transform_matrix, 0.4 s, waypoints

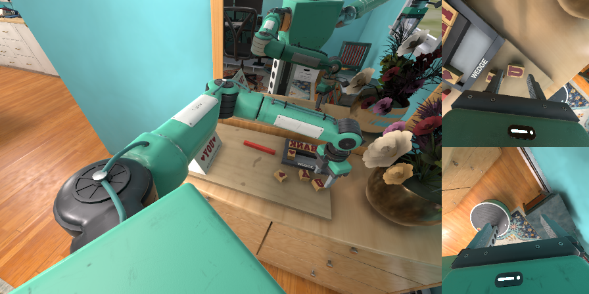R 374 -439 347, 0 0 -100, 1 -100 0, 110. L 653 135 76, 7 -5 -100, -50 -86 1, 54. Base. Head 50 44. Camera 120 75 615, 45 55 -70, 77 -64 0
right matrix: 1.000 0.006 -0.003 0.374 0.006 -1.000 0.003 -0.439 -0.003 -0.003 -1.000 0.347; gripper: 0.110
left matrix: 0.861 -0.503 0.074 0.653 -0.500 -0.864 -0.053 0.135 0.091 0.009 -0.996 0.076; gripper: 0.054
base: 0.000 0.000 0.000
head: 0.877 0.763

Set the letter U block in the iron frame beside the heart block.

right matrix: 1.000 0.004 -0.001 0.374 0.004 -1.000 0.003 -0.439 -0.001 -0.003 -1.000 0.347
left matrix: 0.864 -0.498 0.079 0.653 -0.495 -0.867 -0.058 0.135 0.097 0.011 -0.995 0.050
